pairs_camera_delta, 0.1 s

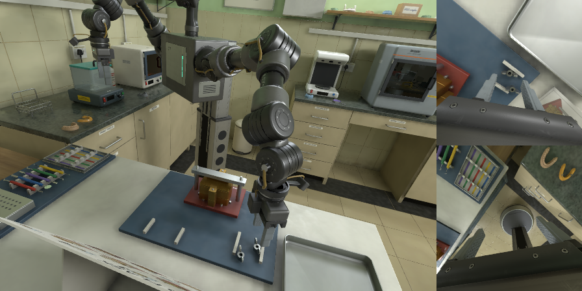R -464 -275 921, -9 87 48, -57 -44 70, 110. L 107 214 563, -8 88 48, 14 48 -86, 52. Base. Camera 526, 9 -87 -48

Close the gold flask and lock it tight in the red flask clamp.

R: position x=+0 y=+0 z=+0 | L: position x=-1 y=+5 z=+2 | base forward=+0 left=+0 turn_left=+0.0
